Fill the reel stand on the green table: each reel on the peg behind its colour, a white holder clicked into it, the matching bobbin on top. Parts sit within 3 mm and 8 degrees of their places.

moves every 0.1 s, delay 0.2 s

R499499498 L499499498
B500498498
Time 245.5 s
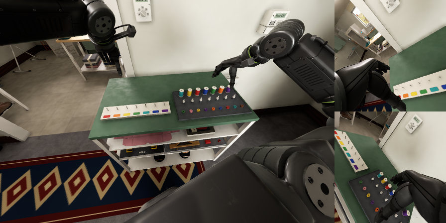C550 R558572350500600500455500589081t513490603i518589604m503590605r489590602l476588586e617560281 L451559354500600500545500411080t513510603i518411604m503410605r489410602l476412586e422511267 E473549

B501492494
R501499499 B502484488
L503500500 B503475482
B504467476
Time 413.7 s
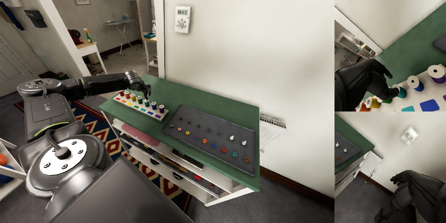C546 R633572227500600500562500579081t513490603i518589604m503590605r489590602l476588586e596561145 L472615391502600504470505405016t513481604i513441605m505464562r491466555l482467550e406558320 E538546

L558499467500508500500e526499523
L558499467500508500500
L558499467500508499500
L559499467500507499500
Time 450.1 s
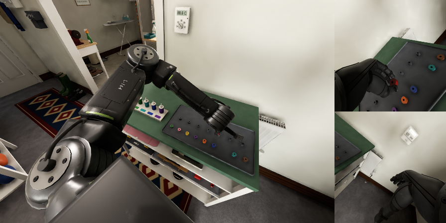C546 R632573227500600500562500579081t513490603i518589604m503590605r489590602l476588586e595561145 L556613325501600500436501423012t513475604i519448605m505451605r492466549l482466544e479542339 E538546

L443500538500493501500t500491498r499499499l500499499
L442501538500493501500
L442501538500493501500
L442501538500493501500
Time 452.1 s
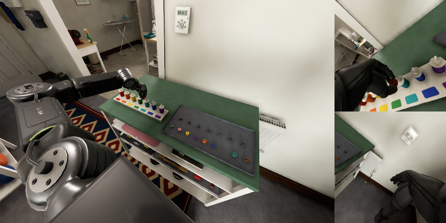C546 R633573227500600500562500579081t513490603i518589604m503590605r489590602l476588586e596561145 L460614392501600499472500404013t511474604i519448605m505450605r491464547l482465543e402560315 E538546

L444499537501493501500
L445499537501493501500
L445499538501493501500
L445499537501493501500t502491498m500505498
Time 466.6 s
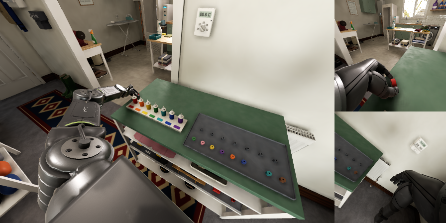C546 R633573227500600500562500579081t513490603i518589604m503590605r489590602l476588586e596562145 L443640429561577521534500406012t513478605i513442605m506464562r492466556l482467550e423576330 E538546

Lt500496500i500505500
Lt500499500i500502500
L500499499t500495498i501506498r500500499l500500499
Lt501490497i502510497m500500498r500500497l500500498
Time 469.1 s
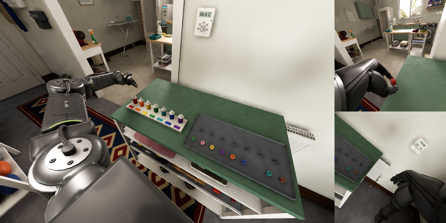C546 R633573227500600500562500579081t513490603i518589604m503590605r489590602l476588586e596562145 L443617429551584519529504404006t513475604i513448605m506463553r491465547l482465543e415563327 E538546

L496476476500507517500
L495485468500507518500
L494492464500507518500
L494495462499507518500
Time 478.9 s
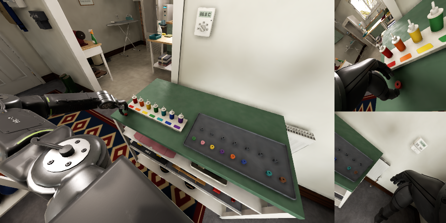C546 R633573227500600500562500579081t513490603i518589604m503590605r489590602l476588586e597562145 L431634377500600500484500401032t513483604i520439605m505439605r492467555l482467550e391555298 E538546

L501516499
L500511499
hold
hold
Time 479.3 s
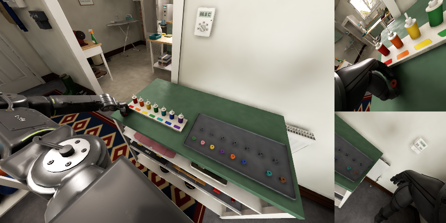C546 R633573227500600500562500579081t513490603i518589604m503590605r489590602l476588586e597562145 L431639377500600500484500401032t513483604i520438605m505439605r492467555l482467550e392556300 E538546

hold
Lt500498500i500503500m500502500
Lt500495500i500506500m500504500
Lm500504500
Lt500496500i500506500m500504500
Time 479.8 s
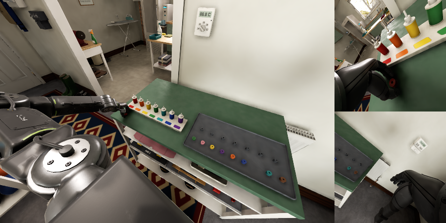C546 R633573227500600500562500579081t513490603i518589604m503590605r489590602l476588586e597562145 L431640377500600500484500401031t513483604i520439605m505439605r492467555l482467550e392557300 E538546

Lt500496500i500506500m500504500
Lt500496500i500506500m500504500
Lt500496500i500506500m500504500
Lt500501500i500501499m500504500
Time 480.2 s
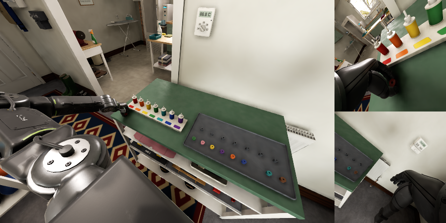C546 R633573227500600500562500579081t513490603i518589604m503590605r489590602l476588586e597562145 L431640377500600500484500401018t513477604i520447606m505445605r492467555l482467550e392557300 E538546

Lm500504500
Lm500505500
Lm500503500
Lt500493499i499502500m500501499
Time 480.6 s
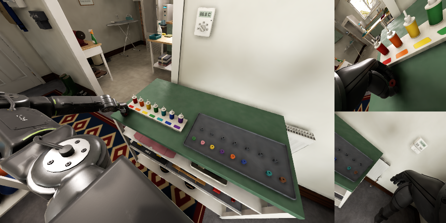C546 R633573227500600500562500579081t513490603i518589604m503590605r489590602l476588586e597562145 L431640377500600500484500401016t513478605i520449605m505449605r492467555l482467550e392557300 E538546

L500498499t500491498i499503500r500500498l500499498
L500490500t500493499i500502500l501500498
L500480500i500503499m500502499r500500497e494499491
L500464500t501494499i500504499m500504499l500500498
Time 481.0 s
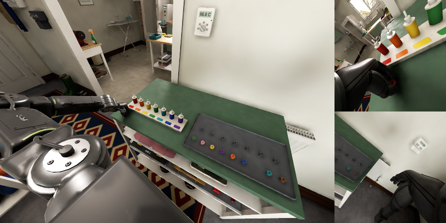C546 R633573227500600500562500579081t513490603i518589604m503590605r489590602l476588586e597562145 L431640377500600500484500401015t513477604i520449605m505449605r492467555l482467549e392557300 E538546

L500451500t501493498r500500498l500500498
L502444505t501492498i499504499r500500498
L506444513t501491497i499505498m500504498r500500498l501499498
L513458530500499500500t501490498r500500498
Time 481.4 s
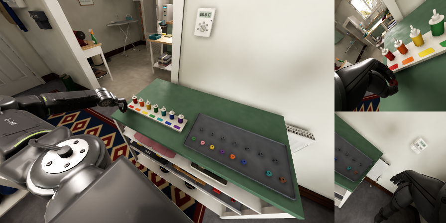C546 R633573227500600500562500579081t513490603i518589604m503590605r489590602l476588586e596562145 L431630377500600500484500401014t513476605i520449605m505449605r492467552l482467547e390556296 E538546

L520475546i499506498m500505498r500499498l500499498
L523491555t500492498i499505498m500504498
L523499556t500490497r500499498
L519503546l500499499
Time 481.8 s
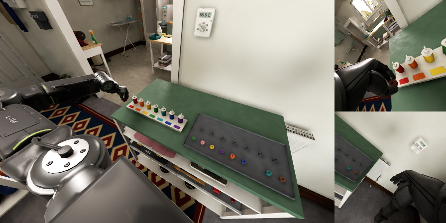C546 R633573227500600500562500579081t513490603i518589604m503590605r489590602l476588586e597562146 L435615386500600500485500401013t513476605i520449605m505450605r492466549l482466545e392555301 E538546

L514505533t501489497r500499499
L508504518t501490497l500499499
hold
Lt501492498i499505499r500499499
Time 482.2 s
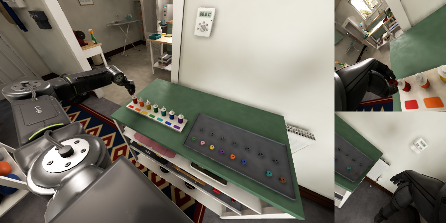C546 R633573227500600500562500579081t513490603i518589604m503590605r489590602l476588586e596562145 L442615403500600499485499401013t512476604i520449605m505449605r492465548l482465543e401557315 E538546

Lt501494499i499504499m500503499
Lr500499500
Ll500500501
Lt501493498
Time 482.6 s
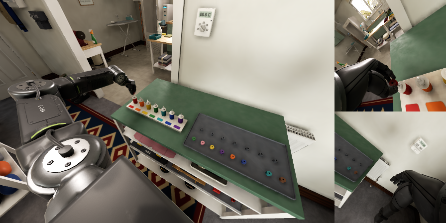C546 R633573227500600500562500579081t513490603i518589604m503590605r489590602l476588586e596562145 L443616404500600500485500401014t513476604i520449605m505450605r492464547l482465543e403558317 E538546

L499500499
L499502500
L499504500
L500505500
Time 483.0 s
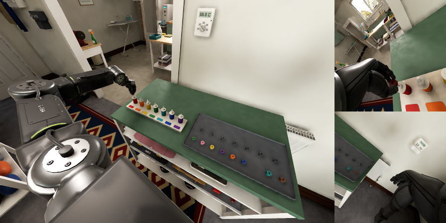C546 R633573227500600500562500579081t513490603i518589604m503590605r489590602l476588586e596562145 L443616404500600500485500401014t513476604i520449605m505450605r492464548l481465544e403558317 E538546

L500505500
L500504499
L499503499
hold
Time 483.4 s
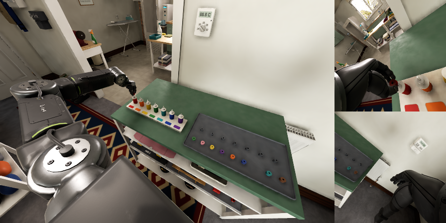C546 R633573227500600500562500579081t513490603i518589604m503590605r489590602l476588586e596562145 L443618405500600500485500401014t513476604i520449605m505450605r492464548l481465544e403558317 E538546

hold
hold
L500504499
L500508499
L500510499
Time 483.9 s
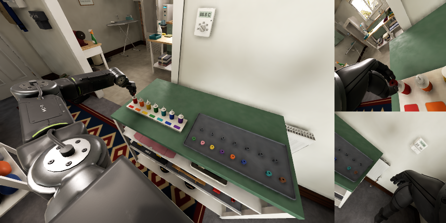C546 R633573227500600500562500579081t513490603i518589604m503590605r489590602l476588586e596562145 L442619405500600500485500401014t513476604i520449605m505450605r492464548l481465544e403558317 E538546

L500509499
hold
hold
Lt500492498i499504499
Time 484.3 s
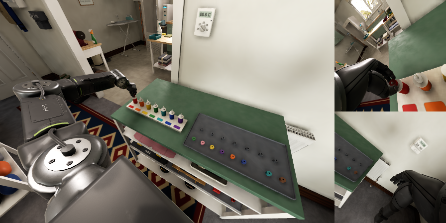C546 R633573227500600500562500579081t513490603i518589604m503590605r489590602l476588586e596562145 L443622405500600500485500401014t513476604i520449605m505450605r492464548l481465544e404559318 E538546

Lt500491498i499505499
Lt500490498m500504499l500500499
L499501499t501492498m500503499
Lt500498500i500501500m500501500l501500500
Lt500501500i500499500m500499500l500500501
Lt500502500i500498500m500498500
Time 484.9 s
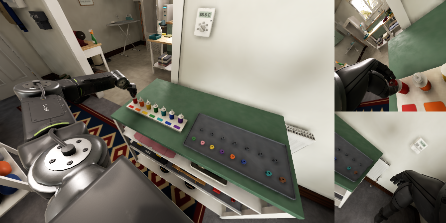C546 R633573227500600500562500579081t513490603i518589604m503590605r489590602l476588586e596562145 L443622405500600500485500401013t512476604i520450605m505450605r492464548l481465543e404559318 E538546

Lt500502500i500498500m500498500
Lt500502500i500497500m500497500
Lt500505500i500493500m500493500r500501501
Lt500505500i500492500m500491500r500502503l500500501
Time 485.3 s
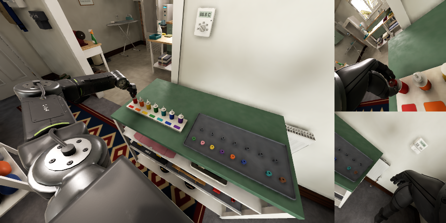C546 R633573227500600500562500579081t513490603i518589604m503590605r489590602l476588586e596562145 L443622405500600500485500401018t512478604i520447606m506448605r492464548l481465544e404559318 E538546

Lr500501502l501502503
Lr500501505l501501503
Ll501503503
Li500499500r500501504l501501503
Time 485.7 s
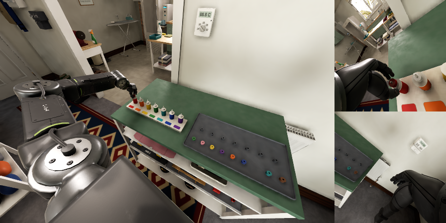C546 R633573227500600500562500579081t513490603i518589604m503590605r489590602l476588586e596562145 L443622405500600500485500401031t512483604i520440606m506439605r492465550l482466546e404559318 E538546

hold
Lr500500502
L500497499l500500501
L501488498500501500500
L504479496500502500500
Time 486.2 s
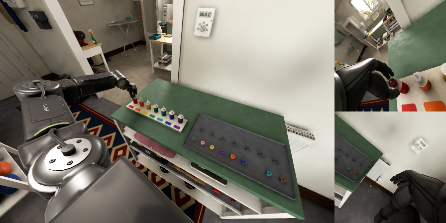C546 R633573227500600500562500579081t513490603i518589604m503590605r489590602l476588586e596562145 L443622405500600500485500401032t512484604i520438606m506438605r492466555l483467549e404559318 E538546

L518476486500504500500
L534479475500506500500
L547487465500507500500
L554493460500508500500
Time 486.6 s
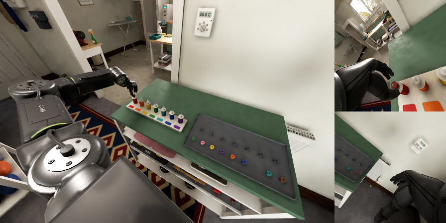C546 R633573227500600500562500579081t513490603i518589604m503590605r489590602l476588586e596562145 L446616402500600500482500402032t512484604i520438606m506438605r492466555l482467550e403558317 E538546

L557498458500508500500
L558499457500508499500
L557500457499508499500
L557500457499508499500
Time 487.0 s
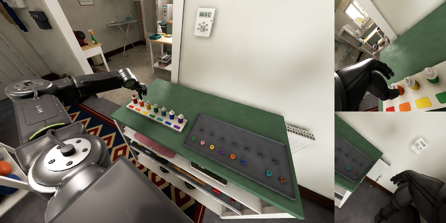C546 R633573227500600500562500579081t513490603i518589604m503590605r489590602l476588586e596562145 L464614389499600501473501404032t512484604i520438606m506438605r492466555l482467550e402557316 E538546

L557500457499508500500
L557500458499508500500e521504522
L557500458500508500500e526503525
L557499458500508499500
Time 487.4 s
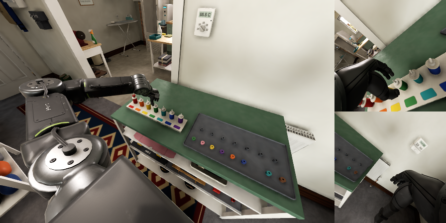C546 R633573227500600500562500579081t513490603i518589604m503590605r489590602l476588586e596562145 L484614374500600500465500406032t512484604i520438606m506438605r492466555l482467550e406559320 E538546

L557499458500508499500
L557500458499509500500
L557500458499509500500
L557500458499508500500e552506526
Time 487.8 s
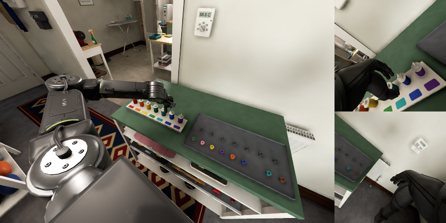C546 R633573227500600500562500579081t513490603i518589604m503590605r489590602l476588586e596562145 L504614360500600501456501410032t512484604i520438606m506438605r492466555l482467550e416560329 E538546

L556499458500508499500e555499524
Re500499500 L556499457500508499500e561489522
L556499457500508499500e567481518
Re499497498 L556499458500508500500e572473513
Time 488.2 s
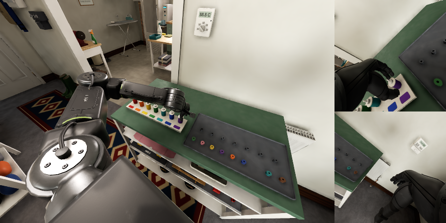C546 R633573227500600500562500579081t513490603i518589604m503590605r489590602l476588586e596562145 L523614346500600500447500415032t512484604i520438606m506438605r492466555l482467550e434562338 E538546

L556500459500508500500e575468506
L556499459500508500500e577465498
L556499458500508500500e577464490
L555499458500508499500e572470484
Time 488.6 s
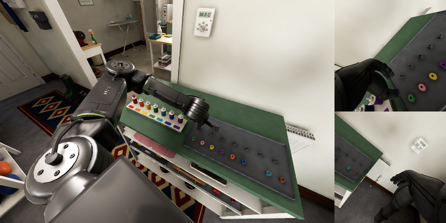C546 R633573227500600500562500579081t513490603i518589604m503590605r489590602l476588586e596562145 L543614331500600500439500420032t512484604i520438606m506438605r492466555l482467550e458554343 E538546

L555499459500508499500e567483480
L555500459499508499500e561495478
L554506460499508499500
L551514462499508499500
